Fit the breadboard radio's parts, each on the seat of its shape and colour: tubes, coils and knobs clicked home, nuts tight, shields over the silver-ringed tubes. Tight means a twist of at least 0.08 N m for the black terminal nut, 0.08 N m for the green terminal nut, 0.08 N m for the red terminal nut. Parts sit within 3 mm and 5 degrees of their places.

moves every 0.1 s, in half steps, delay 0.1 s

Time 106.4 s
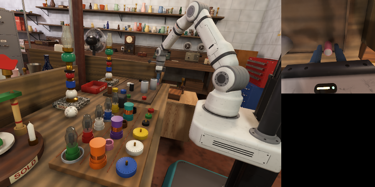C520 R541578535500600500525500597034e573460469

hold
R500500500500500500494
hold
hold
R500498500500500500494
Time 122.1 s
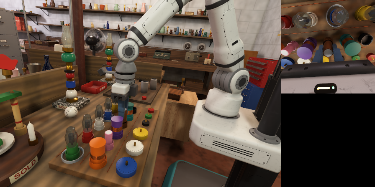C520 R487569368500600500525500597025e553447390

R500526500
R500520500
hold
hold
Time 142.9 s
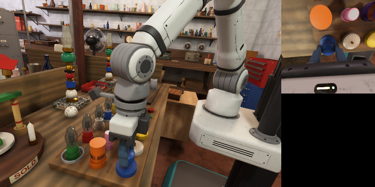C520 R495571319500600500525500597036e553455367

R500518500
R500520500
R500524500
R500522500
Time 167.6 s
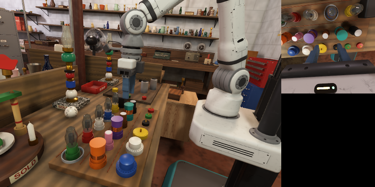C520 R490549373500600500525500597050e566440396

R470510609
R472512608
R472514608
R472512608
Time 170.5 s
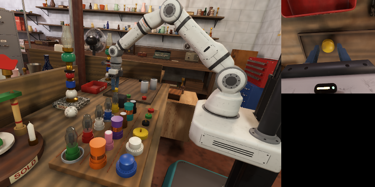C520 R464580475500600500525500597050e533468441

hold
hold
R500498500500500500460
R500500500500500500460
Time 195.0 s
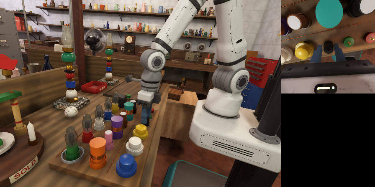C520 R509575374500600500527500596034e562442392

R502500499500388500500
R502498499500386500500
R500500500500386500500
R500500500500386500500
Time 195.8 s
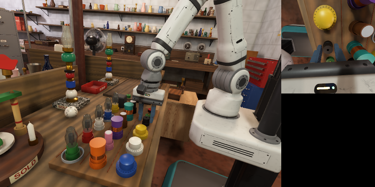C520 R509575374500600500402500518034e562442392

R500498500500386500500
R500498500500386500500
R500500500500386500500
R500500500499386498500
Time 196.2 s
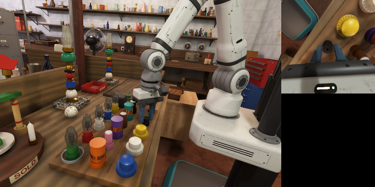C520 R509575374500600500426500432034e562442392

R500500500499386498500
R500500500498388501500
R500500500498412501500
R501500502500456500500
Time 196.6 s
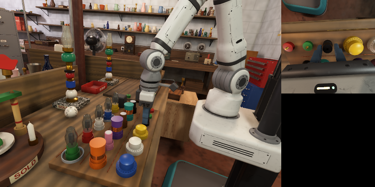C520 R509575374500600500498500400034e562442392

R501500502500488500500
R500500500
R500498500500500500466
hold
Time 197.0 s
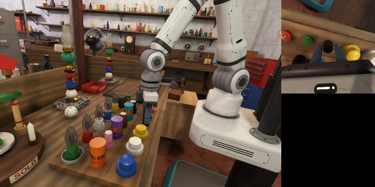C520 R509575374500600500510500400034e562442393

R500500500
hold
hold
hold
R499500498500526500500
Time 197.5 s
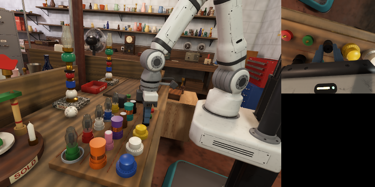C520 R510575374500600500510500400025e562442393

R499500498500570500500
R499500498500600500500
R499500498500612500500
R499500498500614500500
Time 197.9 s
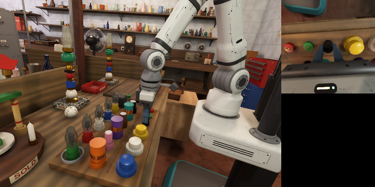C520 R510575374500600500468500405025e562442393

R499500498502616499500
R499500498502616499500
R499500498502614499500
R498500497500614500500
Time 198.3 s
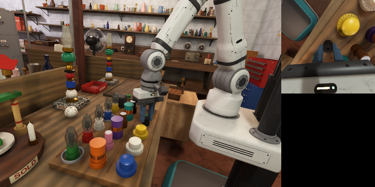C520 R510575374500600500409500459025e562442393

R498500497500614500500
R498500497502614499500
R498500497500616500500
R498500497500616500500
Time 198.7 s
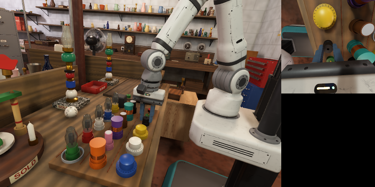C520 R510575374500600500408500539025e562442393

R496500498500614500500
R496500498500614500500
R496500498501616502500
R496500498501616502500
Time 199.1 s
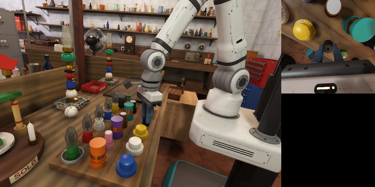C520 R510575374500600500467500594025e562442393

R496500498501614502500
R497500499501614502500
R497500499502614499500
R497500499502614499500
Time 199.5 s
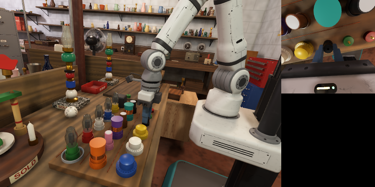C520 R510575374500600500547500588025e562442393

R497500499502614499500
R497500499502616499500
R497500499502616499500
R497500499502614499500
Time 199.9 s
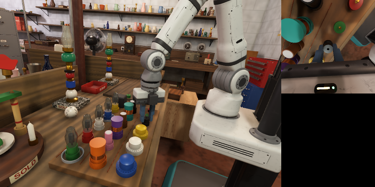C520 R510576374500600500597500525025e562442393

R498500501502614499500
R498500501500614500500
R498500501500614500500
R500500500502590499500
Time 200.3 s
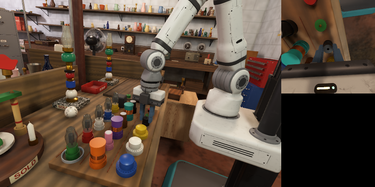C520 R510576374500600500584500445025e562442393

R500500500500546500500
hold
hold
R500500500500500500510
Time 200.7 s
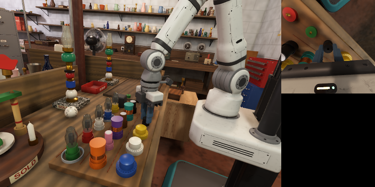C520 R510576374500600500555500416025e562442393

R500500500500500500509
hold
hold
R500500500500492500500
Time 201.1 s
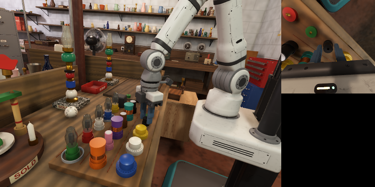C520 R510576374500600500555500416034e562442393

R500500500500454500500
R500500500500412500500
R500500500500390500500
R500500500500386500500
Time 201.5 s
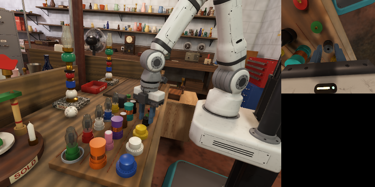C520 R510576374500600500585500447034e562442392

R500500500500388500500
R500500500500388500500
R500500500499386498500
R500498500499386498500
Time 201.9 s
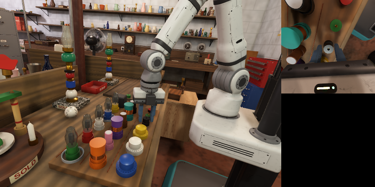C520 R509576374500600501597500526034e562442392

R500498500498386501500
R500500500498386501500
R500500500500388500500
R500500500500388500500
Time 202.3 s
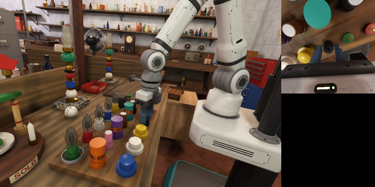C520 R509576374500600500546500589034e562442392

R502500499500386500500
R500500500500386500500
R500500500500386500500
R500500500500386500500
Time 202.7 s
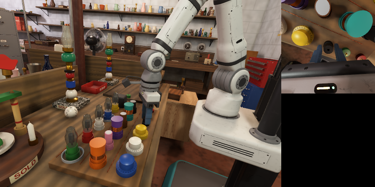C520 R509576374500600500466500594034e562442392

R500500500500386500500
R500500500500388500500
R500498500500388500500
R500498500500386500500
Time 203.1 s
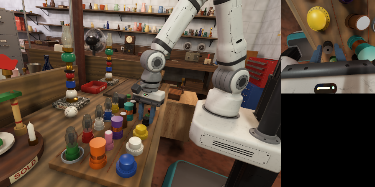C520 R509576374500600500408500539034e562442392

R500500500500386500500
R500500500500386500500
R500500500500386500500
R500500500500386500500
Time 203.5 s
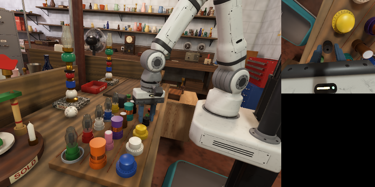C520 R509576374500600500409500458034e562442392

R500500500499388498500
R500500500499388498500
R500500500498386501500
R500500500498394501500
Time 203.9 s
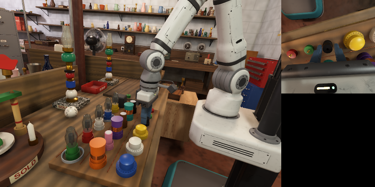C520 R509576374500600500469500405034e562442392

R501498502500432500500
hold
R500500500500496500500
R500500500500500500466
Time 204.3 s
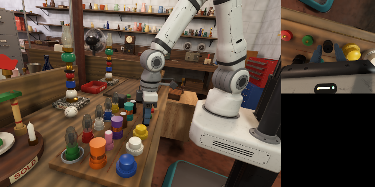C520 R510576374500600500510500400034e562442392

hold
hold
hold
hold
hold
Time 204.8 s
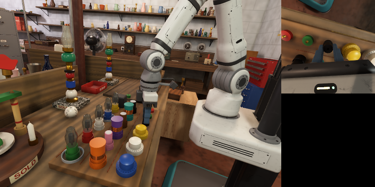C520 R509576374500600500510500400025e562442392

R502500499500508500500
R502500499500546500500
R502500499500588500500
R501500497500610500500
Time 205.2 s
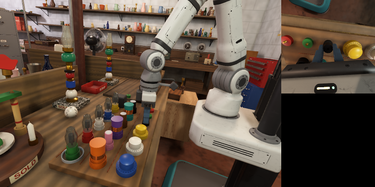C520 R509576374500600500478500402025e562442392

R501500497500614500500
R501500497500614500500
R501500497500614500500
R501500497500614500500
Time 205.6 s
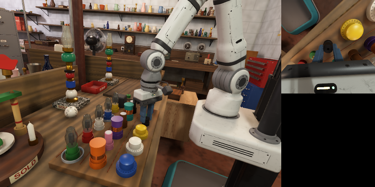C520 R510576374500600500419500441025e562442393

R500500496502616499500
R498500497502616499500
R498500497500614500500
R498500497500614500500
